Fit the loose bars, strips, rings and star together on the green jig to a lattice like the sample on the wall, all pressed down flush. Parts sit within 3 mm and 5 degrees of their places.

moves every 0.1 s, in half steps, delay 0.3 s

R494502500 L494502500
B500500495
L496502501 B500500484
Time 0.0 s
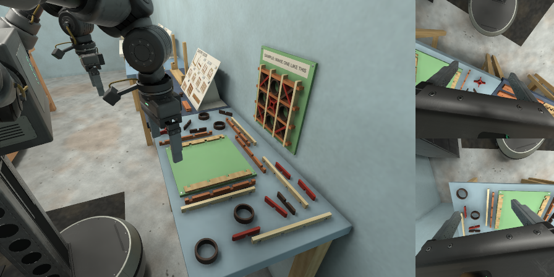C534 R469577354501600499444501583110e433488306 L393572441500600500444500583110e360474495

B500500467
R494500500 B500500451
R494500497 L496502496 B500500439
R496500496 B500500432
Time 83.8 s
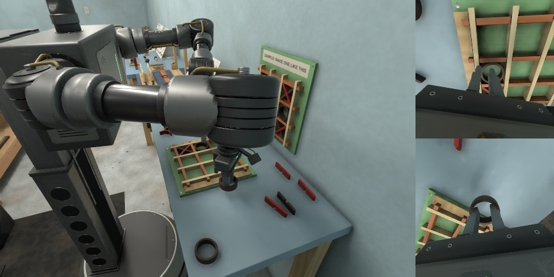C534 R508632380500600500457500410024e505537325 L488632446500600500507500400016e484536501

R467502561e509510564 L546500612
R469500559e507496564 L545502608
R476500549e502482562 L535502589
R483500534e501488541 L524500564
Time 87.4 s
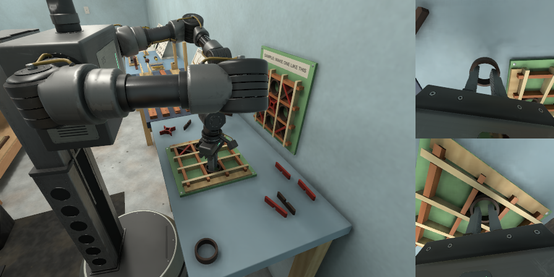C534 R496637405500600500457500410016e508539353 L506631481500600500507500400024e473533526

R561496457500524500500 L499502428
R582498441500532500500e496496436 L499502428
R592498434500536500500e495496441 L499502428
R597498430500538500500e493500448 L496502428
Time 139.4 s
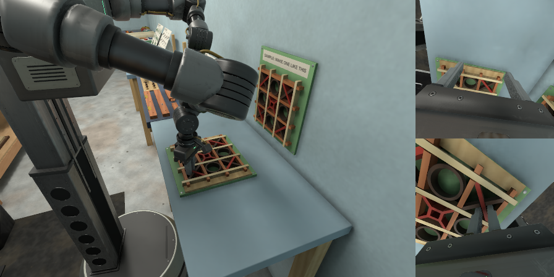C534 R476638400500600500457500410013e501541352 L482611471500600500594500533090e475514524

R497474500
R496466501499502499500
R494464500499504499500
R486424503500514500540
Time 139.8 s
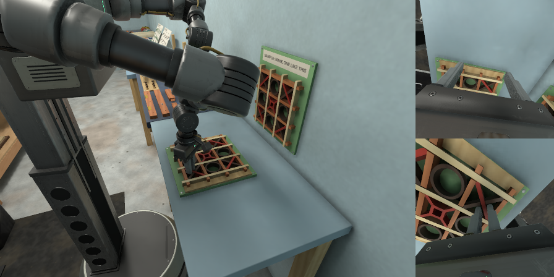C534 R476635400500600500457500410013e502540353 L482611471500600500594500533090e475514524

R476354507501530501540e527388519
R465342507500546500540e527360536
R456402507497556500540e511382551 Le504494496
R458464508499554501540e500426548
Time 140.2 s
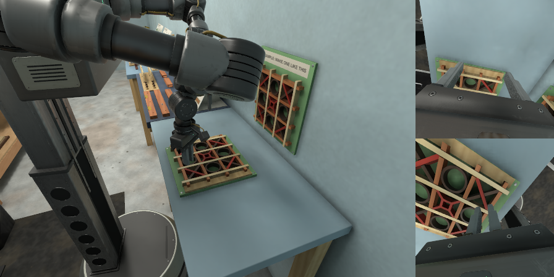C534 R474622400500600501450501413023e504533354 L482611471500600500594500533090e475514524

R469492505499542501531e498468527
R479500501499526501500
R487502499499512501500
hold
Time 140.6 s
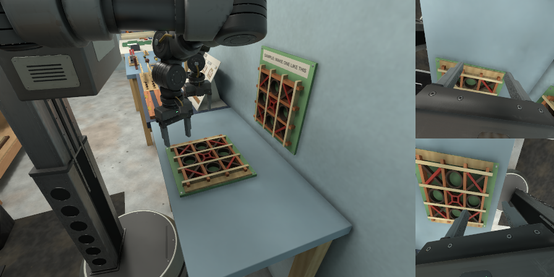C534 R467603402501600501423501437080e507510366 L482611471500600500594500533090e475513524

hold
hold
hold
hold
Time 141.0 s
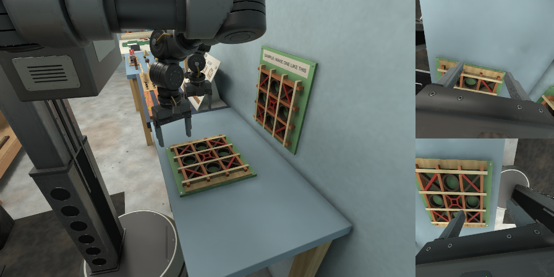C534 R466603402500600500417500444090e506509369 L482611470500600500594500533090e475513524

hold
hold
hold
hold
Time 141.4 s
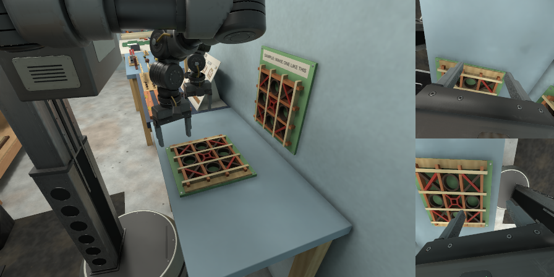C534 R466603402500600500418500443090e506509369 L482611471500600500594500533090e475513524

hold
hold
hold
hold
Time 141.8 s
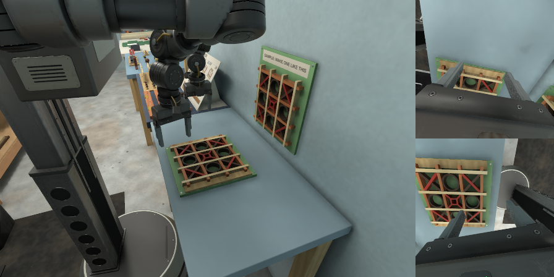C534 R466603402500600500418500443090e506509369 L482611471500600500594500533090e475513524

done
